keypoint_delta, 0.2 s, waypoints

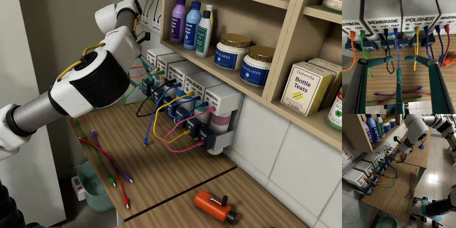R -43 474 944, 45 86 24, 4 25 -97, 40, tips 0 -27 200, 23 13 200, -23 13 200. Base. Camera 780, 4 54 84, 100 -8 0

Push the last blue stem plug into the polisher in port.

R482499480488510489466512500t500499500i501500500m499500500 B500500500
